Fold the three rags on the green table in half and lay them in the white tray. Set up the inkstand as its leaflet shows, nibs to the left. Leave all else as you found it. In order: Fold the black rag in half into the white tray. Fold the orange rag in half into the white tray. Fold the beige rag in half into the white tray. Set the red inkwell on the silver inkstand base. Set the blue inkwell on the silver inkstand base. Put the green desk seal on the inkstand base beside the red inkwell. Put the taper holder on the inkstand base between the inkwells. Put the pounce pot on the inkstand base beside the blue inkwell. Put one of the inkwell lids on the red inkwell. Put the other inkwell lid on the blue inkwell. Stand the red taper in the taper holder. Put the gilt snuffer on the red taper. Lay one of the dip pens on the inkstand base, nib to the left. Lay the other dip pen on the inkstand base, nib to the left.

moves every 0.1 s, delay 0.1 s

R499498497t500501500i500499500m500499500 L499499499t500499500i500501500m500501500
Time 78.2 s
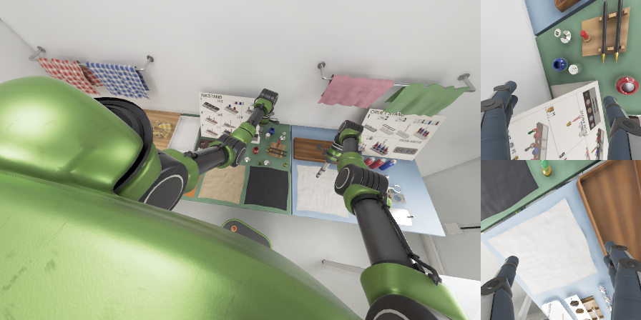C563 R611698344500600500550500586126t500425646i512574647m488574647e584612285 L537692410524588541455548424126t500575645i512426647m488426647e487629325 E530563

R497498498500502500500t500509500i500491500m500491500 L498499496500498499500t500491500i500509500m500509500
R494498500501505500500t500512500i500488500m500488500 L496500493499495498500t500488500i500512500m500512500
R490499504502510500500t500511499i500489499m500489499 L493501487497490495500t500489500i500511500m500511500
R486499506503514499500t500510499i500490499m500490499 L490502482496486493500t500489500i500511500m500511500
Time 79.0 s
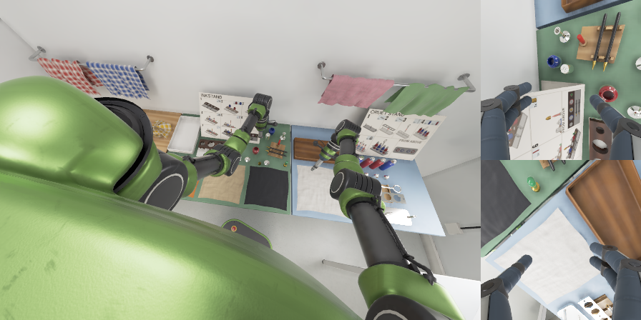C563 R605698348502600503569497573083t500449645i512550647m488550647e582616283 L533693402524588541479546414085t500552646i512449647m488449647e482636318 E530563

R483500510504519500500t500501500i500499500m500499500 L488503477495481491500t500489500i500511500m500511500
R483500510504518500500t500510500i500493500m500493500 L488503477495481491500t500496500i500503500m500503500
R483500510504518499500t500504500i500496500m500496500 L487503477495482491500t500486498i500511499m500511499
R483500510504518499500t500505500i500495500m500495500 L487503478495482491500t500497499i500503499m500503499
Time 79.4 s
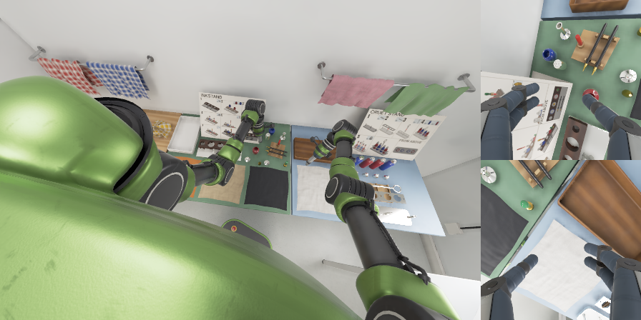C563 R599699352503600507583494555066t500459646i512541647m488541647e579620281 L528694394524588542504542409065t500541646i512459647m488459647e476642311 E530563

R483500508503519499500t500509498i500493499m500493499 L486503477495482491500t500485497i500512498m500512498
R483500503503519500500t500520496i500485498m500485498 L486503477495481492500t500504500i500498500m500498500
R482500489502519501500t500499500i500500501m500500501 L482502475495482494500t500505501
R480500470501519502500i500505501m500505501 L479502473494483497500i500495501m500495501
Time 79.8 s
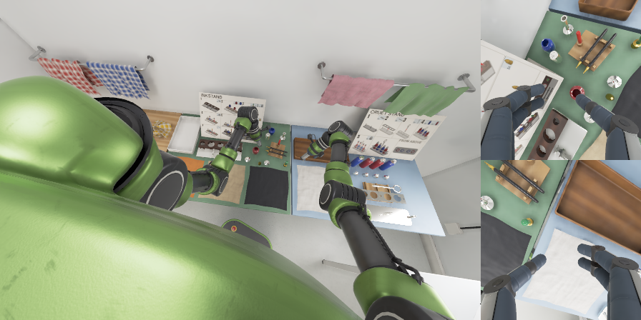C563 R594699355506599509593491535041t500472643i512531646m488531646e576625277 L524696387524588541528535411050t500534644i512466646m488466646e470647302 E530563

R479499455500519502500t500489502i500507501m500507501 L476501471494483500500
R478498447499519502500 L474501471494483501500
R478498445499518502500 L474500471494484501500
R478499445498518502500 L473501472493484501500
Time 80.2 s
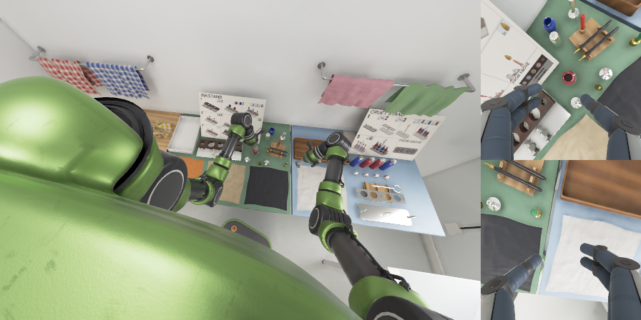C563 R587699341506600508599493513058t500462645i512537647m488537647e569640261 L515696378516591539546528416059t500538645i512463647m488463647e465651293 E530563

R478499446498519503500 L474501472493484501500
R478499447498519503500 L474502472493483501500
R478499447498519503500 L474501472494484501500
R478499446498519502500 L473501472494484501500
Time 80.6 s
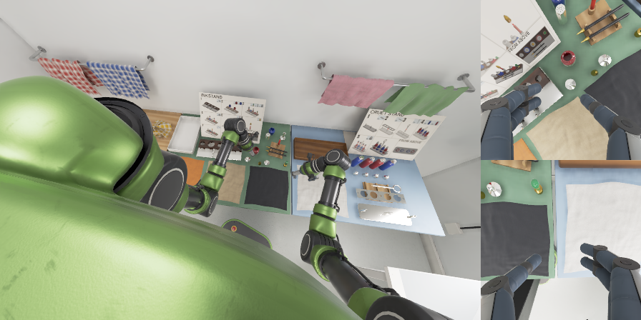C563 R579699323504600505600496491059t500461646i512537647m488537647e562649241 L506697369508594534561522424059t500538645i512463647m488463647e461653284 E530563

R478499446498519502500 L473501471494484501500
R478499446498519502500 L473501471494483501500
R478499446498518503500 L474501472494483501500
R478499447499518503500 L474501473494484501500
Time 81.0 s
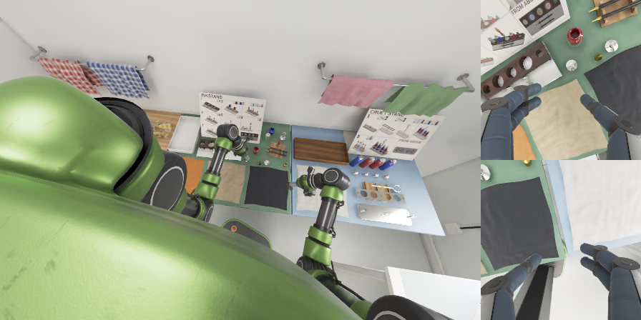C563 R572698305503600502595498469059t500461646i512537647m488537647e554654222 L497698359501596528575518436059t500538645i512463647m488463647e457654275 E530563

R480499452499517502500 L476502475494486501500
R484499461499514501500 L480501479495488501500
R490499474499509501500 L487501486496492501500
R495499486 L493500493
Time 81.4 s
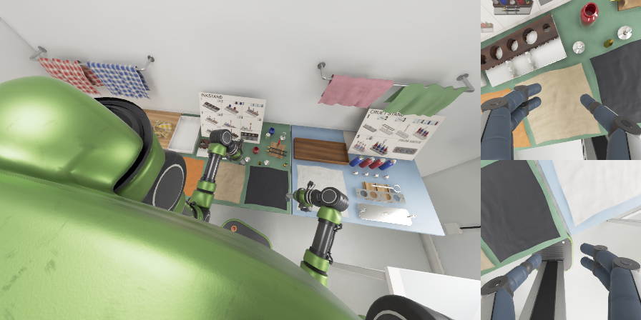C563 R565698290500600501588500452059t500461646i512537647m488537647e546653204 L489698352496598522584515448059t500538646i512463647m488463647e455654267 E530563

hold
hold
R500500500
hold
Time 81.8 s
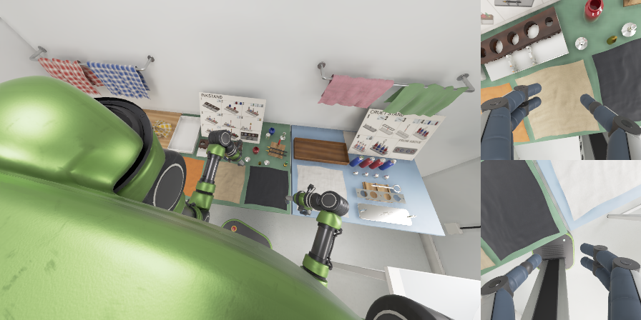C563 R564698288500600500586500450059t500461646i512537647m488537647e544653201 L488698350495598520585514450059t500538645i512463647m488463647e454654265 E530563

hold
hold
R499499498 L499499498
hold
hold
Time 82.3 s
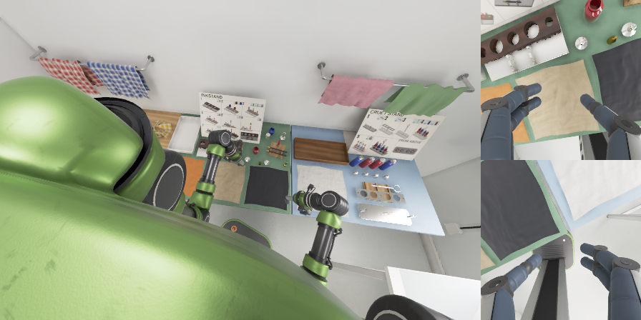C563 R564698288500600500586500450059t500461646i512537647m488537647e544653201 L488698350495598520585515450059t500538645i512463647m488463647e454654265 E530563

hold
R495503501500499500500 L508502499500497500500
R490507504500496500500 L518506499498495499500
R483512509500493500500 L532511499497492498500
R478516513500490500500 L542515500495490497500
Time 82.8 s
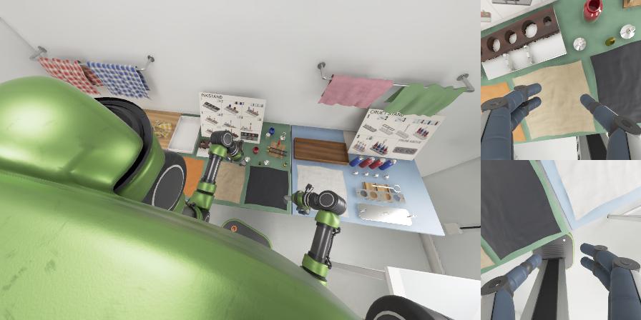C563 R562699289500600500588500452059t500461646i512537647m488537647e545653201 L491699350495598519587514453059t500538645i512463647m488463647e454654266 E530563

R475518515500489500500 L548518500494489497500
R473519515500488500500 L551518500494488497500
R473519515500488500500 L551518499494488497500
R473519515500488500500 L551518500495487496500
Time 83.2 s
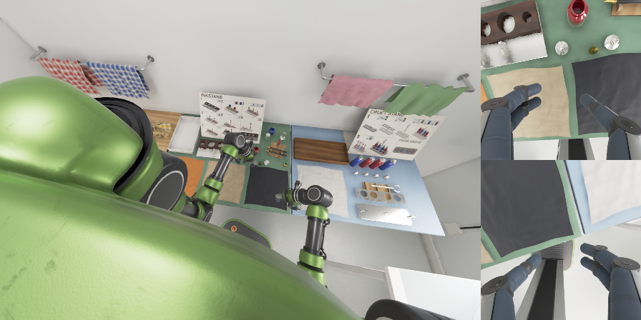C563 R554706294500600500593500464059t500461646i512537647m488537647e548653204 L508706350495599511593509464059t500538646i512463647m488463647e456654272 E530563

R473519514500488500500 L550518500495487496500
R473519515501488501500 L550519500495487496500
R473520514501489501500 L549519499495488496500
R475523514500490501500 L547522499495490497500
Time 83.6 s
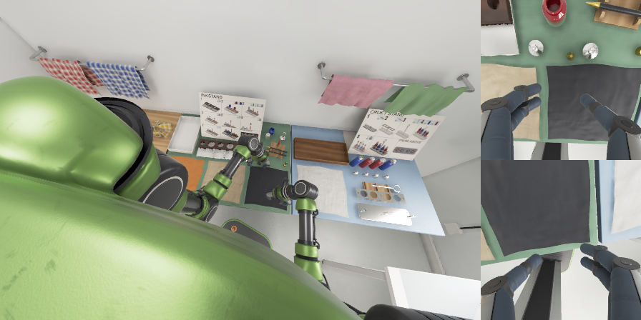C563 R545712299500600500597499478059t500461646i512537647m488537647e550654209 L525712350497600504598503478059t500538646i512463647m488463647e461654279 E530563

R478529511 L542529497497493497500
R481535509 L536535496
R485534506501499500500 L528534495500499499500
R489527505 L520526496
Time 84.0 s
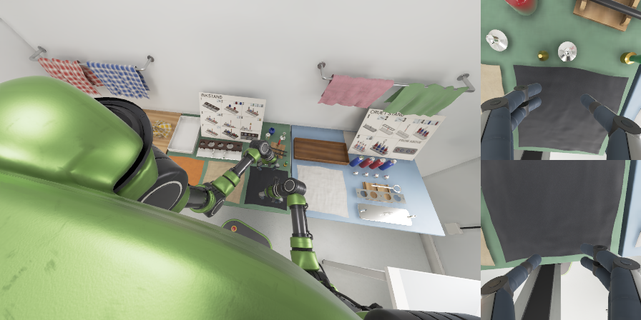C563 R537723303500600499599500484059t500461646i512537647m488537647e551654215 L539723349500600500599500486059t500539646i512463647m488463647e467652285 E530563

R494516502 L511515498
L505507498
hold
hold
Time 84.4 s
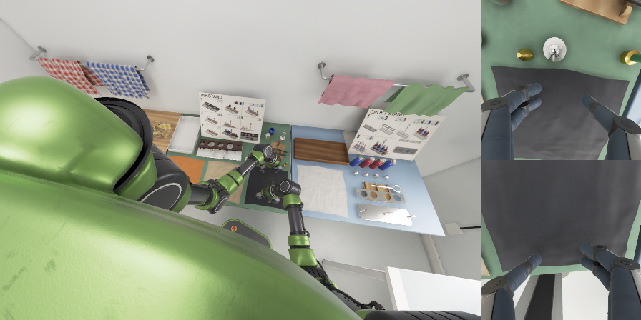C563 R535728304500600500599500485059t500461646i512537647m488537647e551654217 L543728348500600500599500486059t500539646i512463647m488463647e470651288 E530563

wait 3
L500499500
hold
L500499500
hold
hold
R499501499 L499501500
R499504499 L499503500
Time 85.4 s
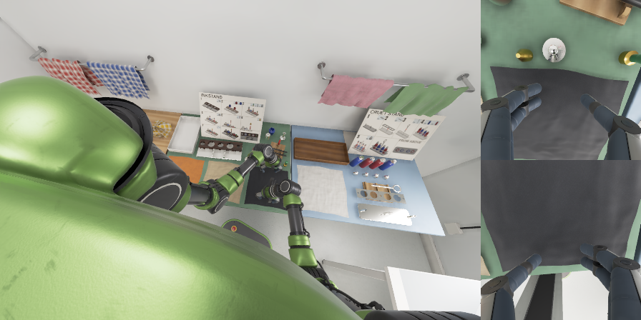C563 R535728304500600500599500485059t500461646i512537647m488537647e551654217 L544728349500600500599500486059t500539646i512463647m488463647e471651288 E530563

R499507499 L499507500
R500509500 L500509499
R500510499 L500511499
R500510500 L500510499
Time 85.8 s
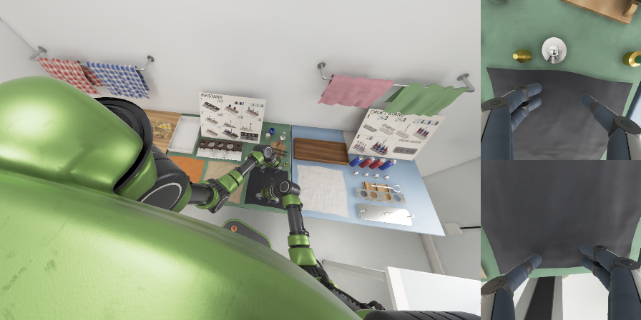C563 R535731305500600500599500485059t500461646i512537647m488537647e551654218 L543731349500600500599500486059t500539646i512463647m488463647e471651288 E530563

R500509499 L499509499
R500507499 L499507499
hold
L500501499
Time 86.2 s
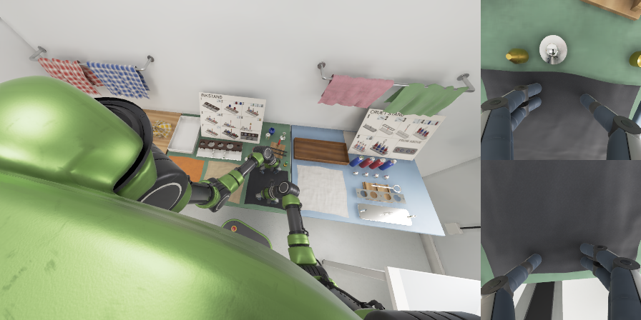C563 R535734304500600500599500485059t500461646i512537647m488537647e551654219 L543734349500600500599500486059t500539646i512463647m488463647e472651289 E530563

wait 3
R499501499 L500501499
R499502499 L500502499
L500502499
R500501499
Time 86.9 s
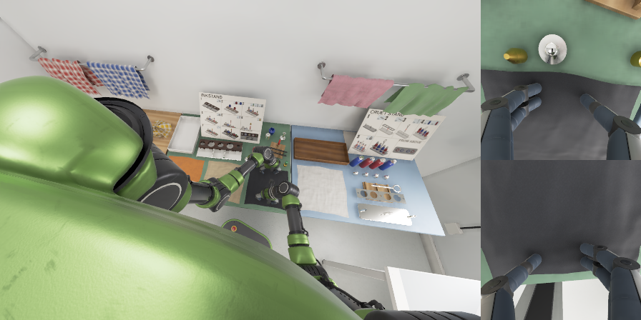C563 R535734305500600500599500485059t500461646i512538647m488538647e551654219 L544735349500600500599500486059t500538646i512462647m488463647e472651290 E530563

hold
hold
Rt500505500i500495500m500495500 Lt500495500i500505500m500505500
hold
Rt500505500i500495500 Lt500495500
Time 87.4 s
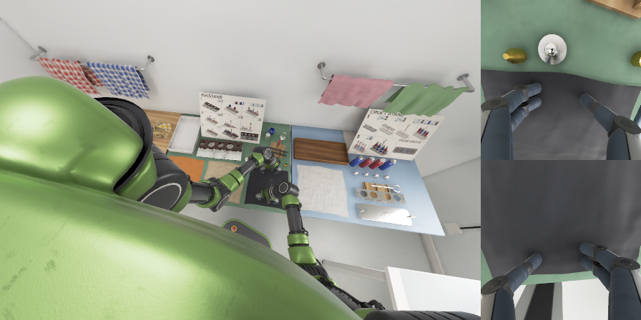C563 R535734305500600500599500485057t500463646i512537647m488537647e551654219 L544735349500600501599500486057t500537646i512463647m488463647e472651290 E530563

Rt500505500i500495500m500495500 L499501499t500495500i500505500m500505500
Rt500505500i500495500m500495500 Lt500495500i500505500m500505500
Rt500505500i500495500m500495500 Lt500495500i500505500m500505500
Rt500505500i500494500m500495500 Lt500495500i500505500m500505500
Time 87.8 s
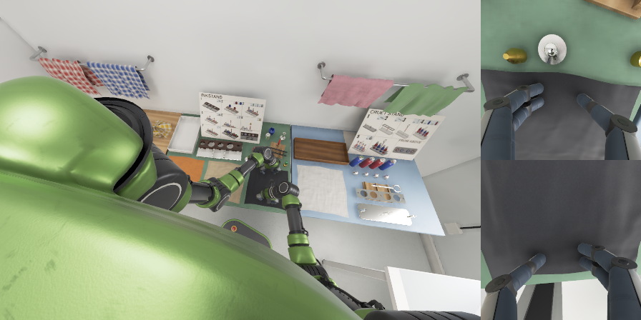C563 R536734305501600500599499485049t500468646i512534647m488536647e551654219 L544734349500600501599500486049t500533646i512466647m488467647e472651290 E530563

Rt500505500m500495500 Lt500495500i500505500m500505500
Rt500505500i500494500 Lt500494500i500505500m500505500
Rt500505500m500495500 Lt500494500i500505500m500505500
Rt500505500i500494500m500495500 Lt500494500i500506500m500505500
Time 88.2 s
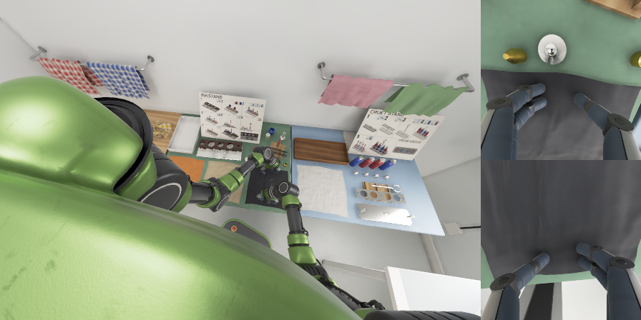C563 R536734305501600500599499485041t500474646i512532647m488534647e551654219 L544734349500600501599500486041t500528646i512468647m488472647e472651290 E530563

Rt500505500m500494500 Lt500494500m500505500
Rt500505500i500498500 Lt500494500i500506500m500506500
Rt500505500i500498499m500494500 Lt500493500i500506500m500506500
Rt500506500m500494500 Lt500498499i500506499m500506500
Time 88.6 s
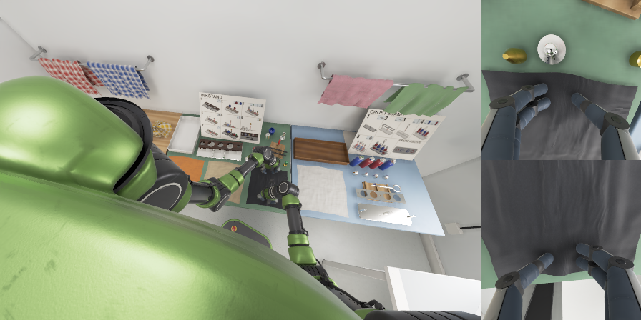C563 R536734305501600500599499485033t500480646i512532647m488530647e551654219 L544734349500600501599500486032t500524646i512472647m488478647e472651290 E530563

Rt500506499m500494499 Li500507499m500506500
Rt500506500m500498500 Lm500506500
Rt500505500m500498499 Li500505500m500506500
Rt500505500 Li500505500m500506500
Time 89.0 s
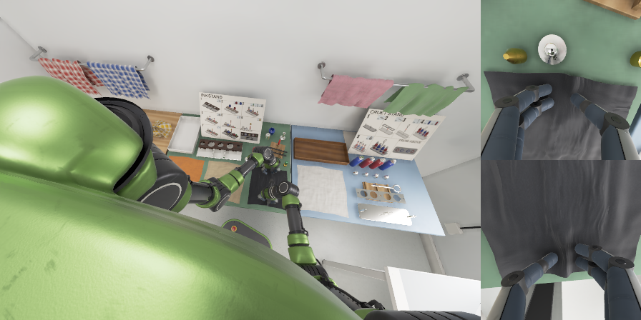C563 R536734305501600500599499485025t500487646i512530647m488530647e551654219 L544734349500600501599500486025t500523646i512479646m488483647e472651290 E530563

Rt500505500m500499500 Li500505500m500501499
Rt500506500 Li500505500
Rt500501499m500499500 Li500505500
R501502499t500512494i500490498m500489498 Li500505500
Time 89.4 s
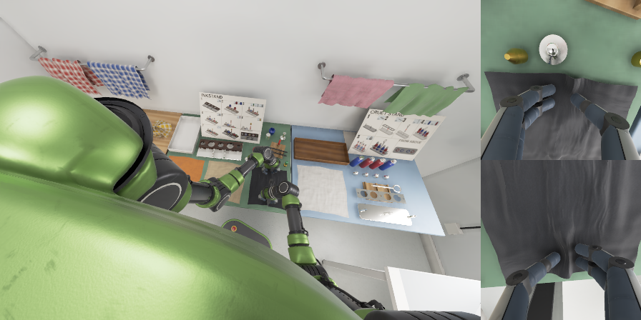C563 R535734305500600500599500485022t500491646i512530647m488530647e551654219 L544734349500600501599500486022t500523645i512484647m488484646e473651290 E530563

Rt500521487i500481495m500481494 Li500506500
Rt500526484i500477493m500475492 Lt500495498i500505498m500503499
Rt500518489i500483494m500481494 Lt500484494i500514494m500512496
Rt500513493i500486496 Lt500474489i500521491m500519492
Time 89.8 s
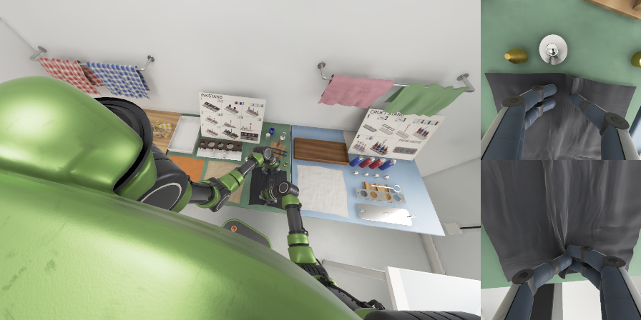C563 R535735305500600500599500485000t500507637i512516643m488517643e551654219 L544735349500600501599500486017t500521644i512486646m488486646e472651290 E530563

Rm500485495 Lt500476488i500519491m500519491
Rt500513492i500486495 Lt500484492i500514494m500514494
Rt500514491i500485494m500483494
hold
Lt500485492i500514493m500513494
Rt500515491i500484494 Lt500484492
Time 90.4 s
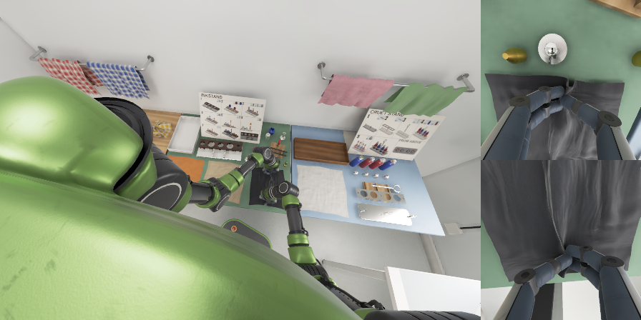C563 R535735305500600500599500485000t500508639i512516645m488517645e551654219 L543735349500600500599500486000t500507640i512497643m488497643e472651290 E530563

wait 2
Rt500515490i500483493m500482493 Li500515493m500513494
R500499499m500481493 L500498499t500483492
R500497499 L500496500t500483491m500514493
R500494499 L500493499i500516492
R500490499t500516489i500482493 L500490499
R500488499 L499488499m500515493
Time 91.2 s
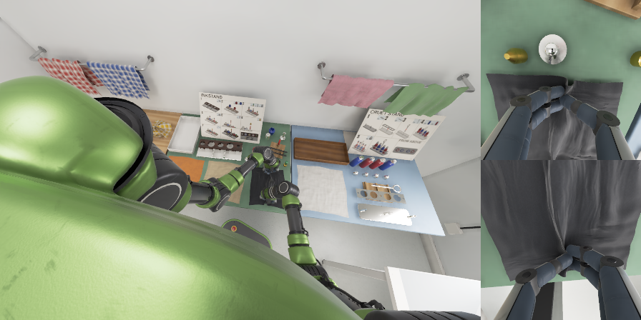C563 R535734305500600500599500485000t500508639i512516645m488517645e551654219 L544734349500600500599500486000t500507641i512497644m488497643e472651289 E530563

R500487499m500481492 L499487499t500482490
R499486499 L499486499
R499486499 L500486500m500515492
R499487499 L500487500i500517491
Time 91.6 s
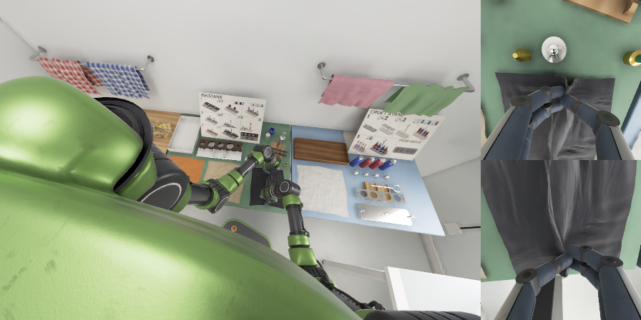C563 R535730304500600500599500485000t500508639i512516645m488517645e551654218 L543730349500600500599500486000t500507641i512497644m488498644e471651288 E530563

R500490499 L500490500
R500493500 L500492499
hold
hold
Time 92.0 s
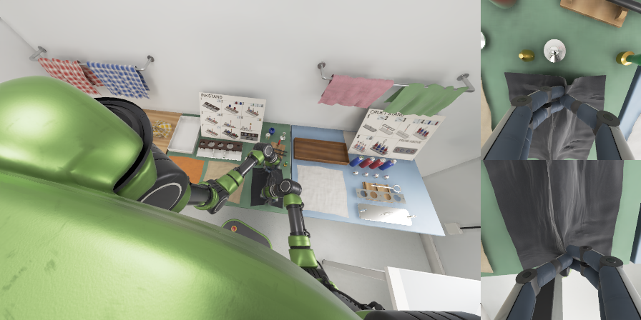C563 R535726304500600500599500485000t500508639i512516645m488517645e551654217 L543726349500600501599500486000t500507641i512497644m488498644e470651288 E530563

hold
hold
R500495499 L500495500
R500489499 L500490500
R500482499 L500482499
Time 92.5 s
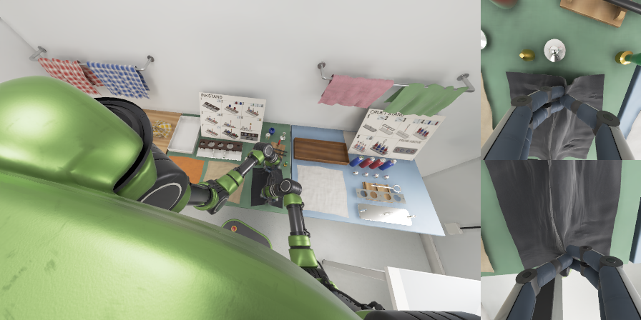C563 R535726305500600500599500485000t500508639i512516645m488517645e551654217 L543726349500600500599500486000t500507641i512497644m488498644e470651287 E530563

R499477499 L499477499
R499474499 L499473499
R499473499 L499473499
R500473499 L500473499
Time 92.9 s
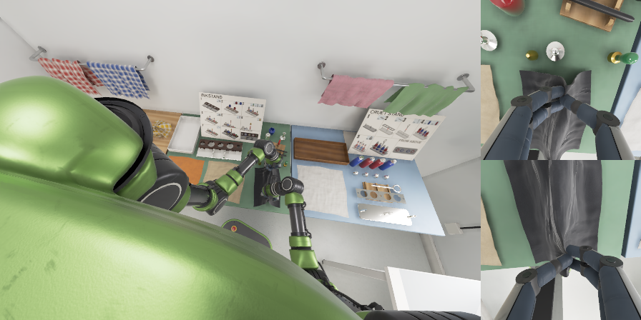C563 R535719305500600500599500485000t500508639i512516645m488517645e551654216 L543719349500600501599500486000t500507641i512497644m488498644e469652286 E530563

R500473499 L500473499
R500473499 L500472500
R498474498499501500500 L499473498
R492478492499504500500 L497477491500504500500
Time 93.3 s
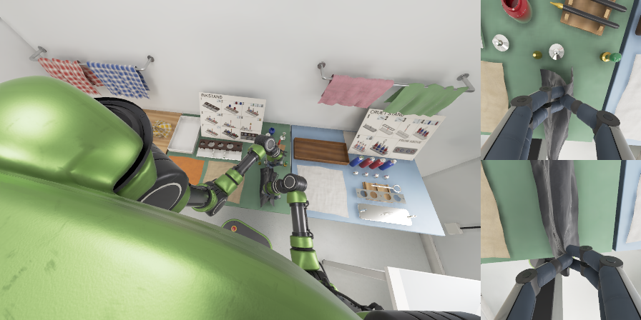C563 R535709305500600500599500485000t500508639i512516645m488517645e551654215 L544710349500600501599500486000t500507641i512497644m488498644e469652286 E530563

R486483485500507500500 L495483482500507500500
R480487478500510500500 L493487475500511500500
R478489476500511500500 L491490472500511500500
R477490475500512500500 L491490471499512500500
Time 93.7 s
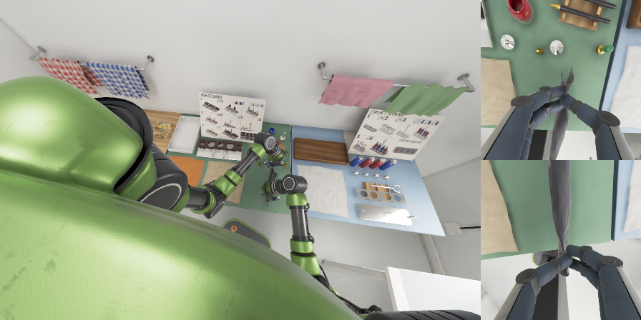C563 R532703301500600500598500478000t500508639i512516645m488517645e551654211 L542703344500600501598500479000t500507641i512497644m488498644e467653283 E530563

R477490476500512500500 L491491471499512500500
R478490476500511500500 L492490472499512500500
R478490477500511501500 L491491472500512500500
R477491476500511501500 L492490472500512500500
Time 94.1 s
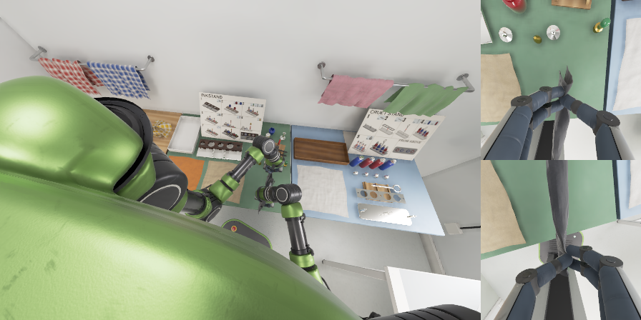C563 R524700293501600499594499465000t500508639i512516645m488517645e553653202 L539700335500600500594500466000t500507641i512497644m488498644e463653279 E530563

R478491476501512501500 L491491472500512500500
R481492479501510500500 L493491476500510500500
R485493484500508500500 L494494482500508500500
R491496490 L497496489
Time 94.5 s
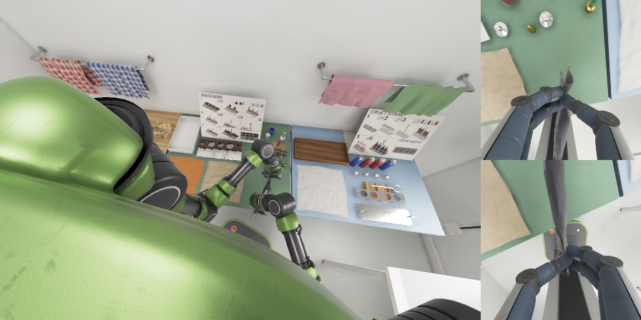C563 R517697285500600500588500453000t500508639i512516645m488517645e557652195 L536697326500600501588500453000t500507641i512498644m488498644e459654275 E530563

R495498496 L498498495
hold
hold
hold
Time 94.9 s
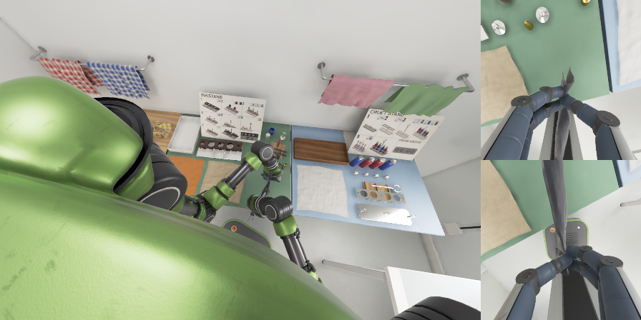C563 R514696283500600500586500449000t500508639i512516645m488517645e559651194 L536696323500600500586500450000t500507641i512498644m488498644e458654273 E530563

hold
hold
hold
hold
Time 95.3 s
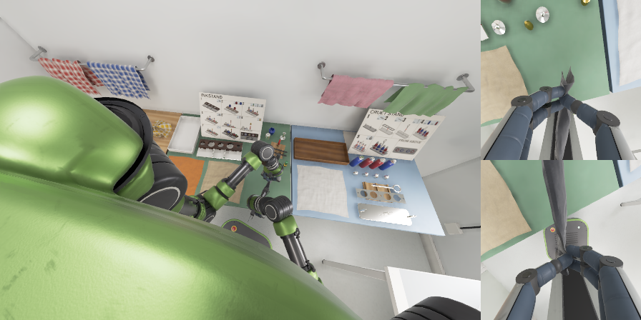C563 R514696283500600500586500450000t500508639i512516645m488517645e559651194 L536696323500600500586500450000t500507641i512498644m488498644e458654274 E530563

hold
hold
hold
B501504502
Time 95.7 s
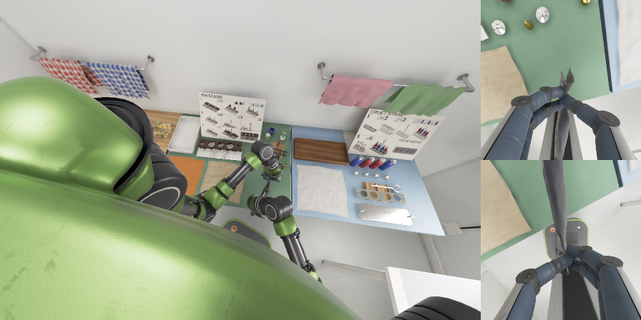C563 R514696283500600499586500450000t500508639i512516645m488517645e559651194 L536696323500600500586500450000t500507641i512498644m488498644e458654274 E530563

B503512506
B505522511
B507531516
B509540520
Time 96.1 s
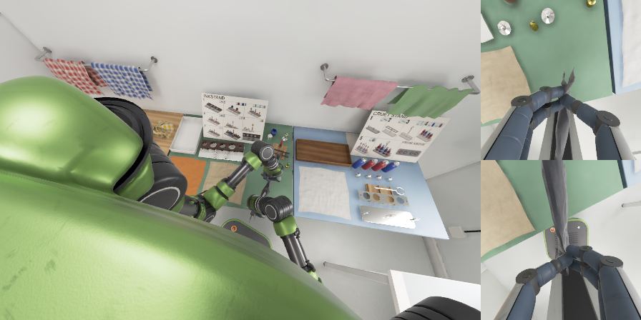C563 R514696284499600500586501450000t500508639i512516645m488517645e557651196 L535696324500600501586500450000t500507641i512498644m488498644e456654275 E530563

B511548524
B512554527
B513559530
B514563532
